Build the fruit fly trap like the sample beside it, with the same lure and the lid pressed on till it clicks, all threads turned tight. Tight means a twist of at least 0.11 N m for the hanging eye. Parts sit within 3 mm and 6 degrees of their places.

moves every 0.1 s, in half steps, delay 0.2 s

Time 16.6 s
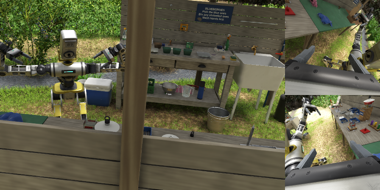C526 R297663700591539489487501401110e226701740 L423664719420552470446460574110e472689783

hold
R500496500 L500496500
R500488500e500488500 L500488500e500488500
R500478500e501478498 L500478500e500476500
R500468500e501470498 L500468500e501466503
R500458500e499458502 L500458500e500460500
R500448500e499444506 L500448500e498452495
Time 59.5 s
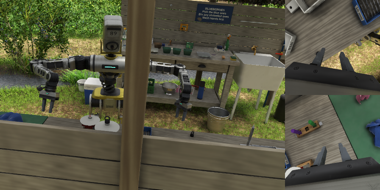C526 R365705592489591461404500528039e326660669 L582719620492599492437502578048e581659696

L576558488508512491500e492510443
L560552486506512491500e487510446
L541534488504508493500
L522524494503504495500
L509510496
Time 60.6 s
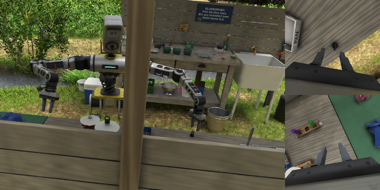C526 R365705592489591461404500528039e326660669 L608735617500600500447500585048e578663681

L491540506502490500500
L491546504500488500500
L491546502
L496542501
L500532500
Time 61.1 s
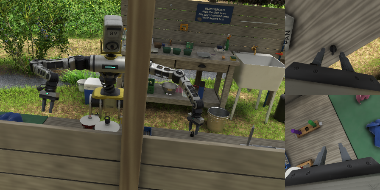C526 R365705592489591461404500528039e326660669 L606744618500600500441500581048e577665681

L500522500
L500512500
hold
hold
hold
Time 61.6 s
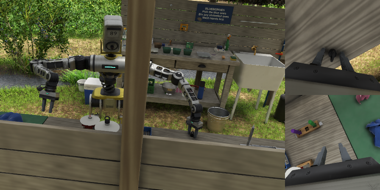C526 R365705592489591461404500528039e326660669 L605750618500600500441500581048e576668679

hold
L500500500500498500469
hold
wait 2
L500488500
L500470500
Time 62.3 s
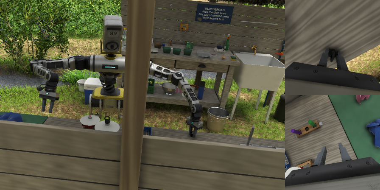C526 R365705592489591461404500528039e326660669 L605750618500600500440500580025e576668679

L496444499
L486418499
L464414498502492500500
L431434498502478500500
L407456494500468500500
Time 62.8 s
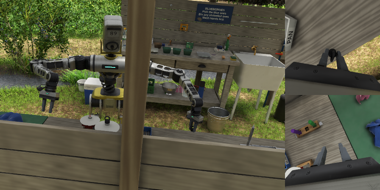C526 R365705592489591461404500528039e326660669 L603736618501600500440501580025e578664683

L397468494500466502500
L393472493500466502500
L393474493500466502500
L393474495502466502500
L393472493502468500500e497494477
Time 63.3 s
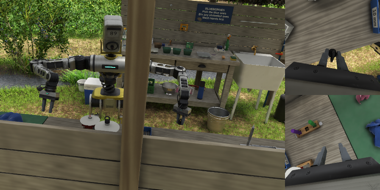C526 R365705592489591461404500528039e326660669 L578725617501600500420501560025e580660688

L393472493500468500500e493494468
L395474494500466500500e491492463
L395476494500466502500
L393478493500466502500
L391480493502466500500
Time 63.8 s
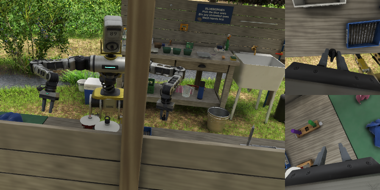C526 R365705592489591461404500528039e326660669 L549718615501600500405501533025e578659682

L393480493502466500500
L393482493500466502500
L393484495500466502500
L391486493500466500500e452494426
L391488493500466500500e445492425
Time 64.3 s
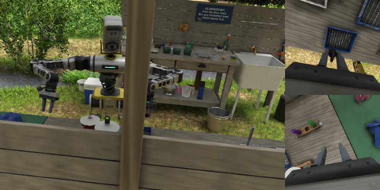C526 R365705592489591461404500528039e326660669 L520712613500600500400500502025e572658666

L391490493500466500500e437490429
L391492493500464502500
L391494493500464500500
L391494495500466500500
L391496495500466500500
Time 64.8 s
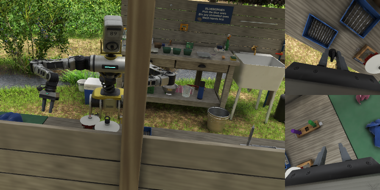C526 R365705592489591461404500528039e326660669 L490710612500600500404500470025e556656647

L391498493500466502500
L391498493498466502500
L391498493498466502500
L391500493500466500500
L391500493500466500500
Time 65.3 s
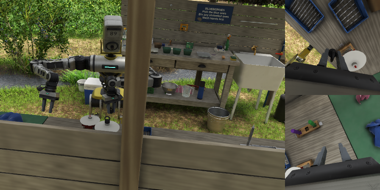C526 R365705592489591461404500528039e326660669 L460709610500600500418500442025e532656633

L397500494500468500500
L405498496498470502500
L423498496498476502500
L448500495500484502500
L472500496500492500500
